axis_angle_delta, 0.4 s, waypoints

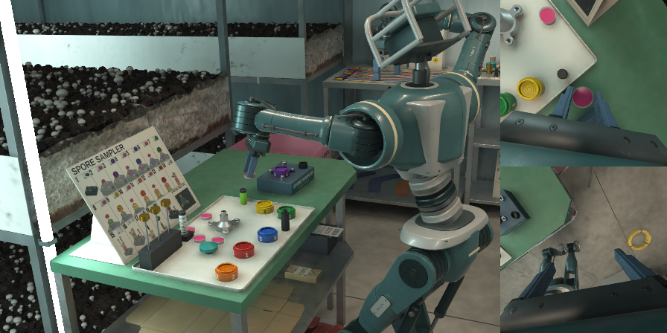R 354 -325 1207, 0 0 -100, 0 -100 0, 110. L 533 194 956, 17 27 -95, 84 -54 0, 38. Base. Camera -866 1485 1653, 69 -64 -34, -69 -72 -6

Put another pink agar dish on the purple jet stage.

right position: 0.0 0.0 0.0
left position: -2.4 -9.9 1.2; rotation: -0.02 0.00 -1.00 15.2; gripper: 3.6
base: 0.0 0.0 0.0
